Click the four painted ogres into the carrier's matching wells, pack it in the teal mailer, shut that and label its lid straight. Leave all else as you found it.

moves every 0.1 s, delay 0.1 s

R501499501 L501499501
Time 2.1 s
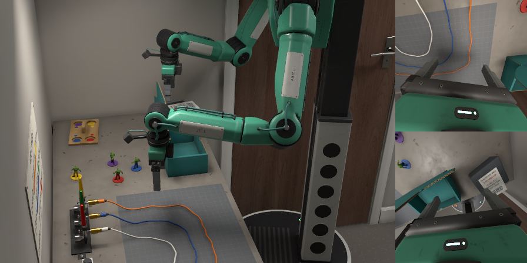C530 R478741743501600500508500600110e545719799 L475754619500600500507500600110e568707613

R502499500500500501500
R505498494501500505500
R511496485503499511500
R519493474504498517500
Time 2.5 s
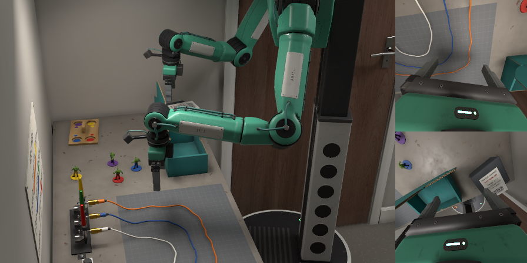C530 R480741740493600503507498600110e547719799 L474754619500600500507500600110e568707613

R527488465503497522500
R534482460499496525500e518507497
R539476459495495525500e518507499
R541473461492495522500e518507498
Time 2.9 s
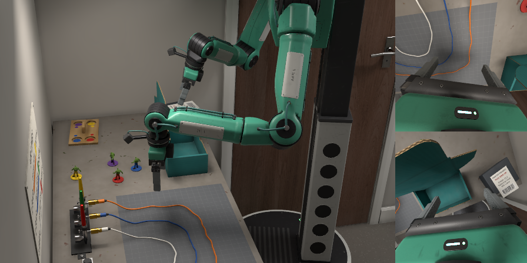C530 R493733723458591501503500600110e555723798 L475754619500600500507500600110e568707613

R537475468491496517500e515505497
R528481478493497512500
R515489490496498506500
hold
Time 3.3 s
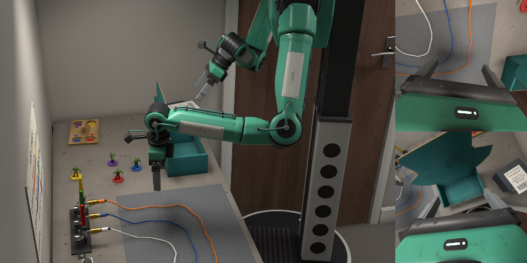C530 R504725713442581491497509600110e560724797 L475754619500600500507500600110e568707613

hold
hold
hold
R502499501
hold
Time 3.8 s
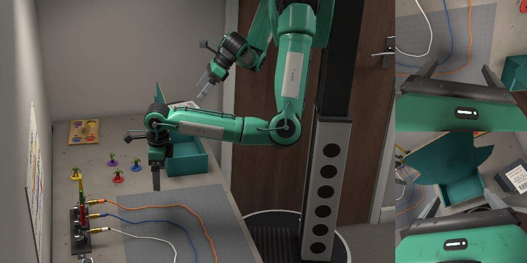C530 R504725713442581491497510599110e560724797 L474754619500600500507500600110e568707613

R503499502
R503498502
hold
hold
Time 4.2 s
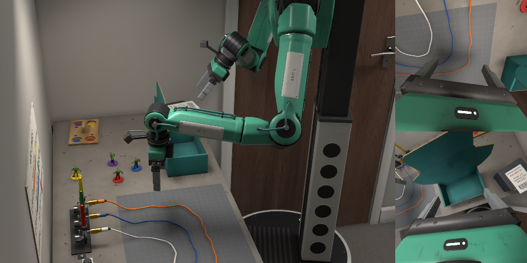C530 R505725713442581491497510600110e560725797 L475754619500600500507500600110e568707613

hold
R501496501 L501495501
R501490501e499491499 L501489501e499491500
R501485501e499484500 L501484501e499484501
R501486501e500484500 L501485501e499485501
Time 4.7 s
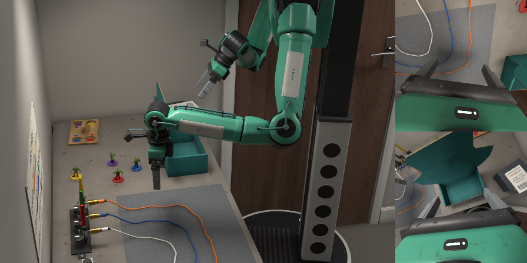C530 R505723713442581491497510600110e560723797 L474752619500600500507500600110e568705613

Re500493500 L502493501e499493501
R501498501
hold
hold
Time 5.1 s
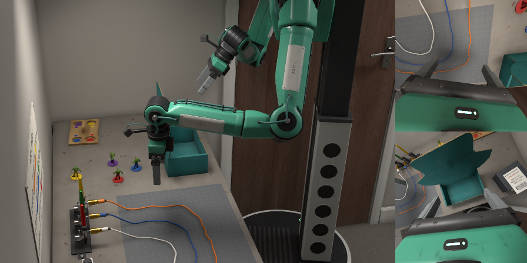C530 R505720713442581491497509600110e560719797 L475749619500600500507500600110e568701613

hold
hold
B502506507
B507518520
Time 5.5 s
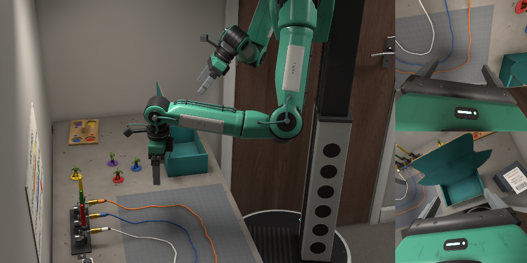C530 R505719713442581490497510599110e560719797 L475749619500600500507500600110e568701613

B511531535
B515542548
B517551557
B518555561
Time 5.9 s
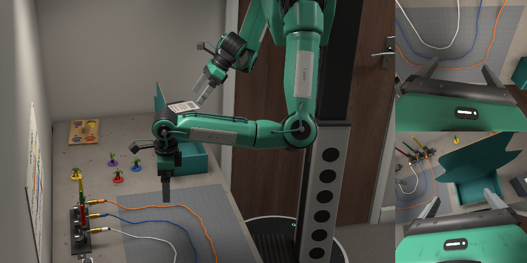C530 R502720682444581482483510598110e545719772 L485749585500600500493500600110e578701592

B518555562
B517551558
B515543549
B511533538
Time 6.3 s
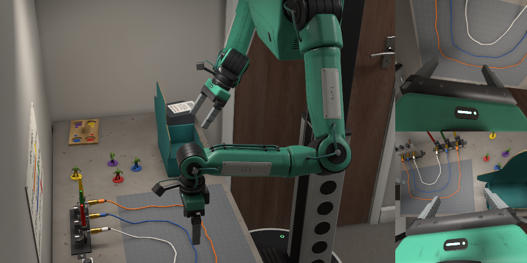C530 R505720643448581474467509594110e532719741 L505749544500600500476499597110e596701568

B507521524
hold
hold
hold
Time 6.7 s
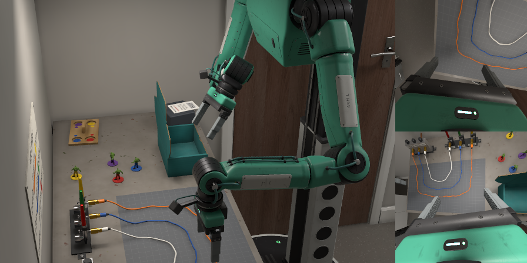C530 R507720634449581471463509592110e529719733 L511749536500600500472500596110e601702563

hold
hold
hold
hold
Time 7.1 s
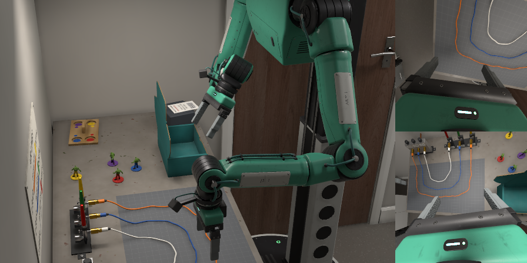C530 R507720634449581471463509592110e529719732 L511749536500600500472500596110e600701563

hold
hold
hold
R494499501501494499460
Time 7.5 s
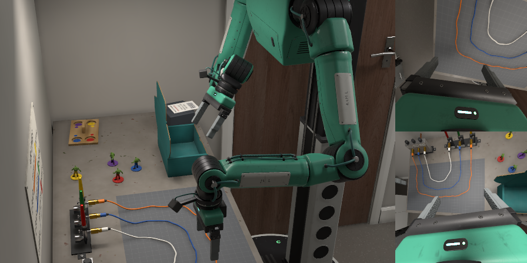C530 R507719635449581471463510592110e529719733 L511749537500600500472500596110e600701563

R485500502502486498460
R471503505503475497460
R459507509505464496461
R452512513507456495500
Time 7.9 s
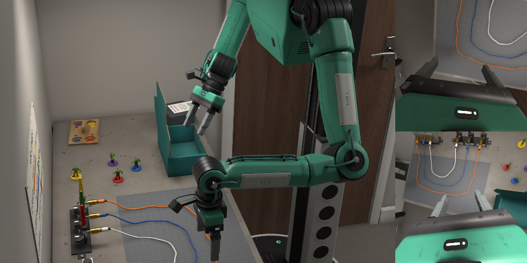C530 R495721636465585460433507574046e515715743 L511749536500600500472500596110e600701563

R449518516509453495500
R450524519509452496500
R452529521510452498500
R452533523510453500500
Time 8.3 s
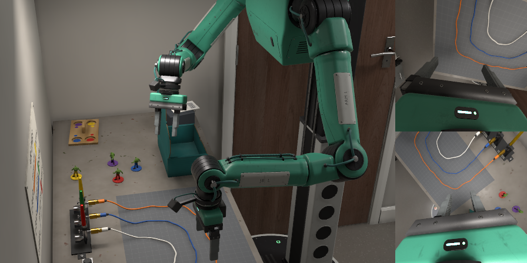C530 R473732644500592461401505512046e492700755 L511749536500600500472500596110e600701563

R453534524509453502500
R453537526508452504500
R454538526506452506500
R457540527504452506500
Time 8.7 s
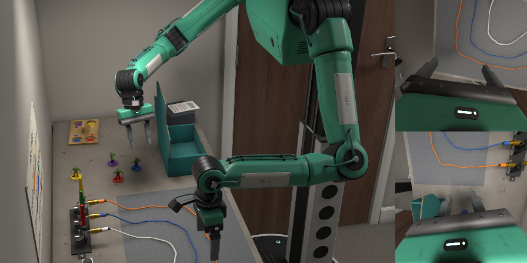C530 R453748654518596479416503445046e480688751 L511749536500600500472500596110e600701563

R460541529502450506500
R466540527501453505500
R471537524500459504500
R480529518499469503500
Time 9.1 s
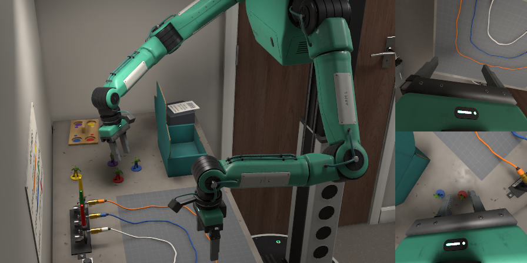C530 R437766665521598495471501404046e476684742 L511749536500600500472500596110e601701563

R489518511499481502500
R496508506500491502500
hold
hold
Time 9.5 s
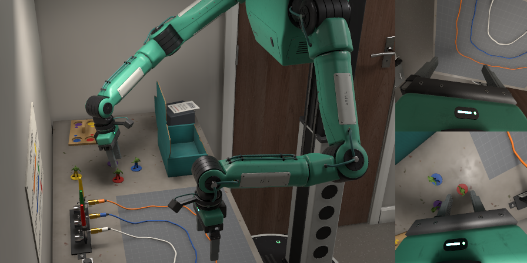C530 R434771668520598498488500401046e476684739 L511749536500600500472500596110e601701563

hold
R500500501
hold
R501502501
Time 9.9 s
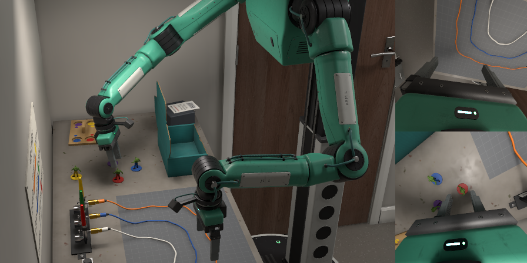C530 R434771668519598498488501401046e476684739 L511749536500600500472500596110e600701563

R503508500
R504515500
R504521499
R503521499
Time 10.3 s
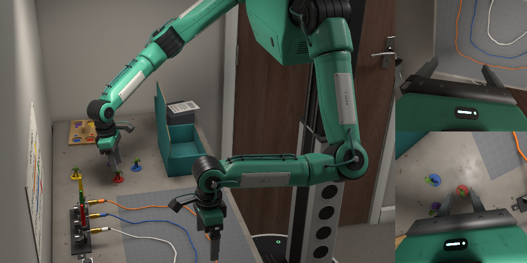C530 R435778667520598498488501401046e478686735 L511749536500600500472500596110e600701563

R503518500
R502511500499500500460
R501504501499500500460
R501500501500500501460
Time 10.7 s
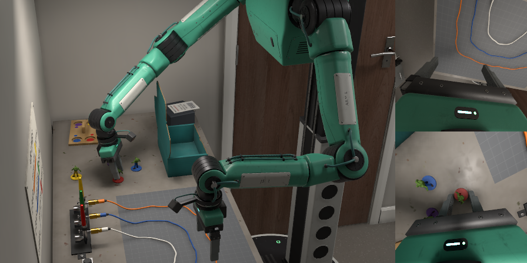C530 R436783667520598497487500401018e480688731 L511749536500600500472500596110e600701563

hold
hold
hold
R500493503500501500500
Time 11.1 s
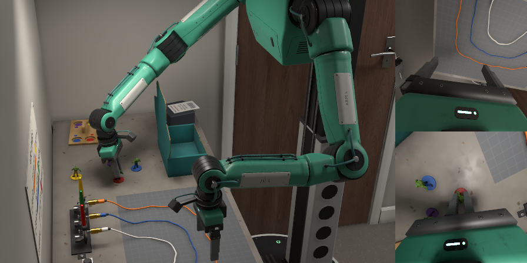C530 R436783667519598498488500401014e480688731 L511749536500600500472500596110e600701563

R498484505500503500500
R488483515500510500500
R474490530499521500500
R464497542499530500500
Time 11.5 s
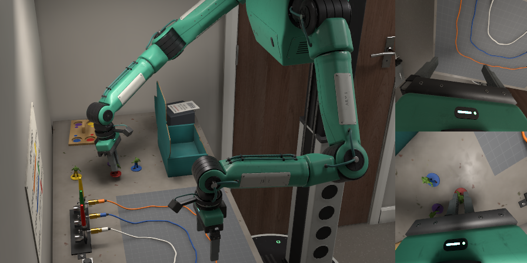C530 R430778673518598495471500404014e478686739 L511749536500600500472500596110e600701563

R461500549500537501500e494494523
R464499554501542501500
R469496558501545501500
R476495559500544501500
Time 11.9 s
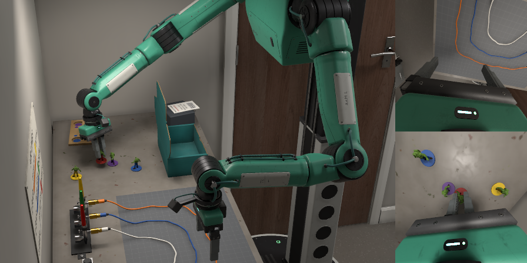C530 R415778693513598487427501432014e477685748 L510749536500600500472500596110e600701563

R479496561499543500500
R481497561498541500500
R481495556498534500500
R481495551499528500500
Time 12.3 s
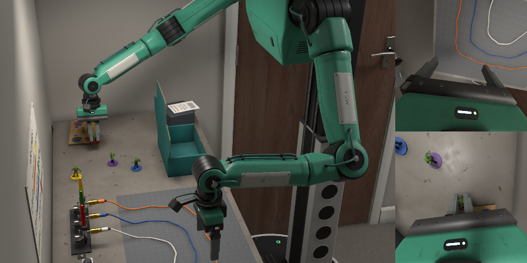C530 R406777718502598481401500487000e480685767 L511749537500600500472500596110e601701563

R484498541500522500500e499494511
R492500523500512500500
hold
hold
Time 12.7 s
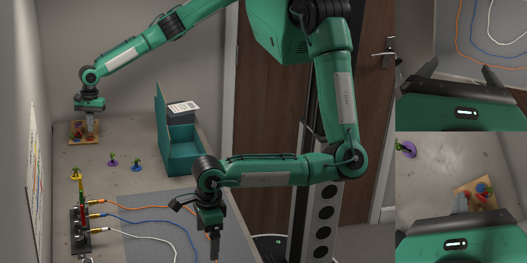C530 R400776732497598480401500514000e481683775 L511749536500600500472500596110e600701563

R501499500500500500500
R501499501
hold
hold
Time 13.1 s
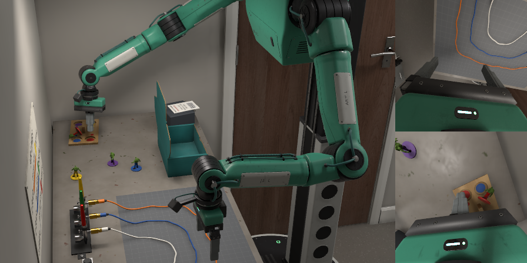C530 R400776732497598480401500514000e481683774 L511749536500600500472500596110e600701563

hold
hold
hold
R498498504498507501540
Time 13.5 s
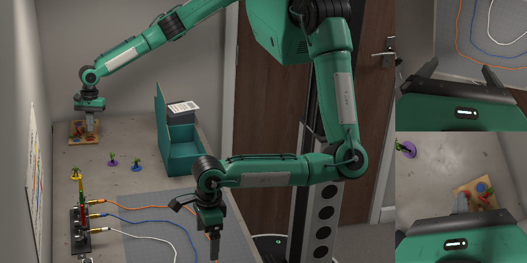C530 R400776732497598480401500514000e481683775 L511749536500600500472500596110e600701563

R494497508497514502540
R491497513496522503540
R487497514494527504530
R486497516493529504500
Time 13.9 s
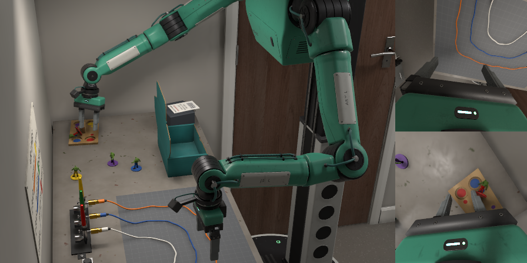C530 R397775736489597477407498538058e483684778 L511749536500600500472500596110e600701563

R486497516493529503500
R486499515494528503500
R487503513495525503500
R489510506497515503500
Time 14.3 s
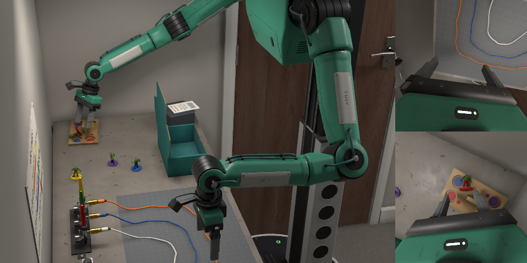C530 R390775743474594476432500573060e486685781 L511749537500600500472500596110e600701563

R492516499
R494517495500501501500
R496513496
R499508498
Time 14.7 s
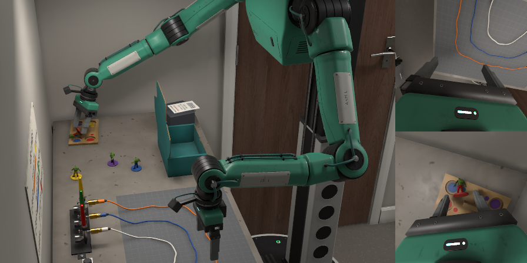C530 R387782742470593477438500579060e484687774 L510749536500600500472500596110e600701563

R500502500500500500460
R500499500500500500460
R501499501500500500460
R501499501500500500490
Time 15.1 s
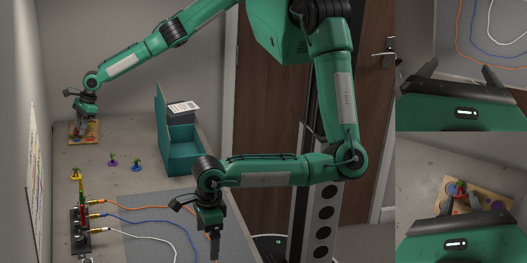C530 R386784742471593477438500579038e483688769 L511749537500600500472500596110e600701563

R501497501500500500490
R501490501501500500490
R503481500500499500500
R507474497499495500500e503493525
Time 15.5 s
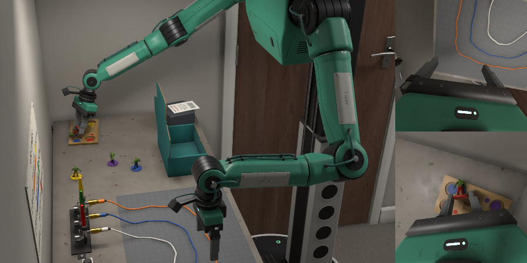C530 R386780742471593477438500578038e484687774 L510749536500600500472500596110e600701563

R513474493499489500500
R524484485499477500500
R533496478498467500500
R536502475497462501500
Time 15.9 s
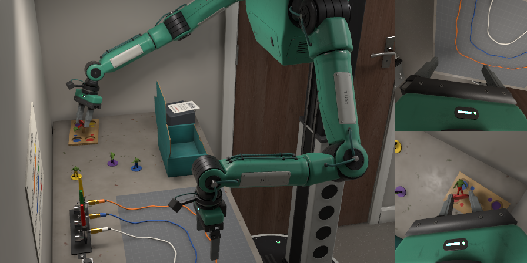C530 R395773736479592468417500555038e487686784 L511749537500600500472500596110e600701563

R537503475497461501500
R538503476498462501500
R535504478498465500500
R526513484499475500500
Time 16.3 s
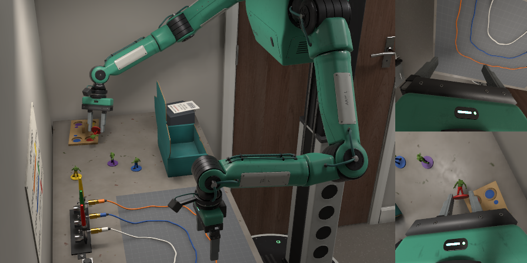C530 R410775726499591458400500502038e489688783 L511749536500600500472500596110e600701563

R514520492499487500500
R506522498500494500500
R501517500
R500510500
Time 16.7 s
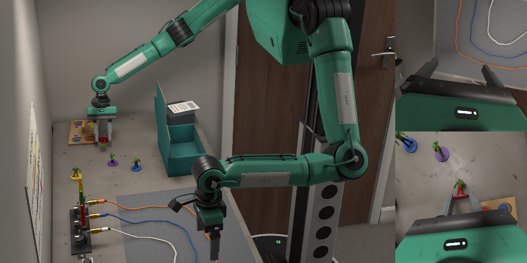C530 R414784723505591458401500489038e489691776 L510749536500600500472500596110e600701563

R501505501500501500520
hold
hold
hold
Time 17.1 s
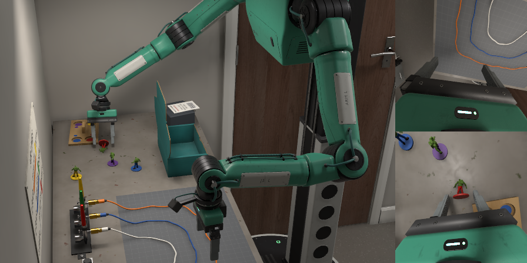C530 R414785723505591458401500490058e489692775 L511749536500600500472500596110e600701563

R501499501501500501500
R501499501509500501500e494493499
R501500501519500502500
R501500501531500503500
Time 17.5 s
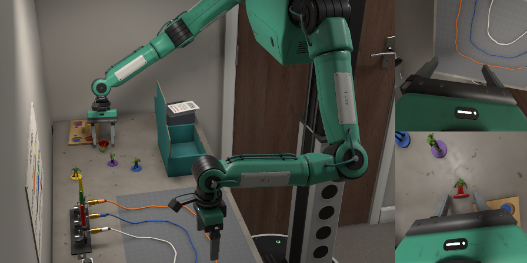C530 R414786723503596471401500490058e487689775 L511749537500600500472500596110e600701563

R502500502540500504500
R500499501545500505500
R499498502545500506500
R499496501537500505500
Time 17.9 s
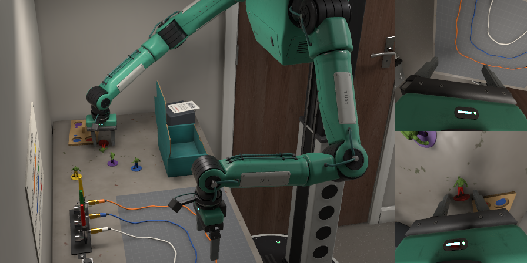C530 R414786724497595532401500490058e479687756 L511749536500600500472500596110e600701563

R500496502526500503500
R501497502515500502500
hold
hold
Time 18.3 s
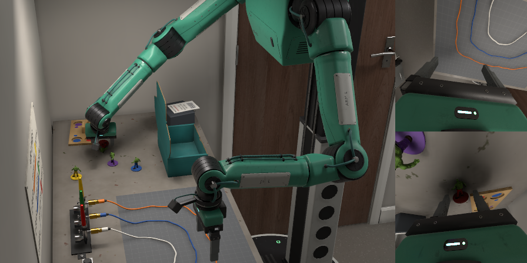C530 R414785724494584554401499490058e479687741 L511749536500600500472500596110e600701563

hold
hold
hold
R501499501
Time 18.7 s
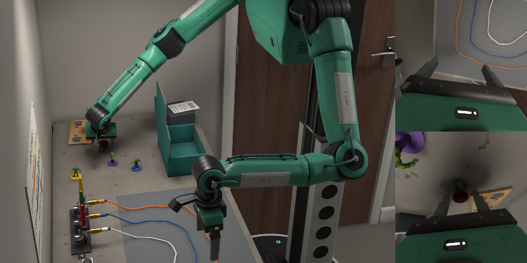C530 R414786724494584554401500490058e479687741 L511749536500600500472500596110e601701563

hold
R503501500499501499500
R504502498499502499460
R503502498499502500460
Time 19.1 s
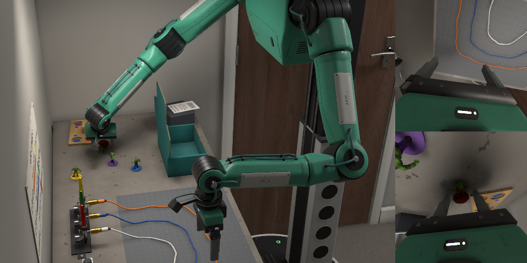C530 R414786723496584554400501491058e479687740 L511749536500600500472500596110e601701563

R502500500499501500460
hold
R501498502500500500500
R501499502500500500461
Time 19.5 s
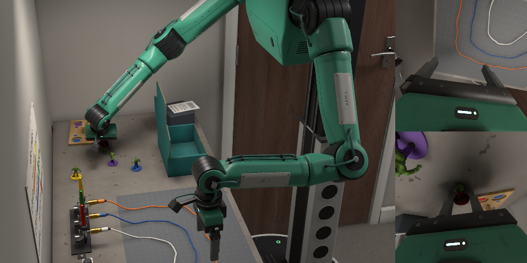C530 R414787723496585553400501492038e479687739 L511749536500600500472500596110e600701563

R501499501499500500500
R502498500493501500500
R503496500485502499500
R505495500474503498500e500496556
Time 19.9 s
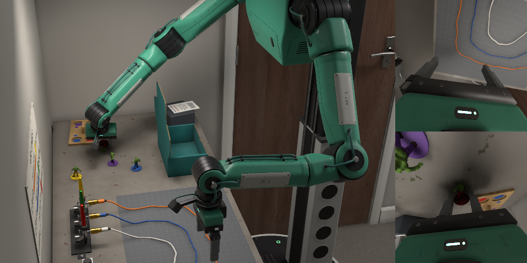C530 R415786723497588548400500493038e479687743 L511749536500600500472500596110e600701563

R506494499466504498500e506497564
R506494499463505498500e514501560
R505495497463505499500
R504496496463504500500
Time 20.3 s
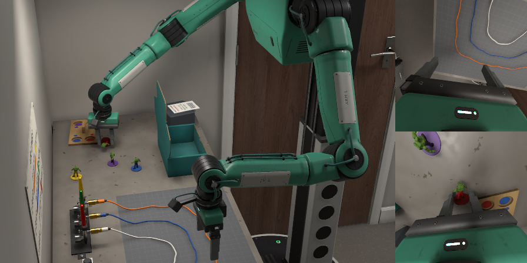C530 R416784722501600495400501500038e484687773 L511749537500600500472500596110e601701563

R504498497463504500500
R504500498463505501500
R503502499463505502500
R502503499466504503500
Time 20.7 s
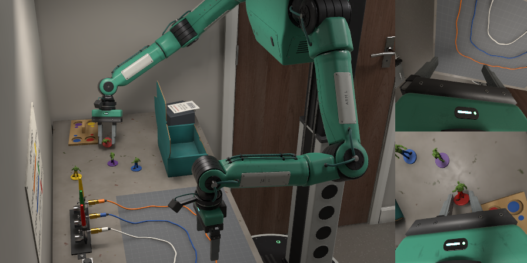C530 R418784720498583444400501506038e495694782 L511749536500600500472500596110e600701563

R503504499471504503500
R503504499482503502500
R502504499492501501500
R500502500
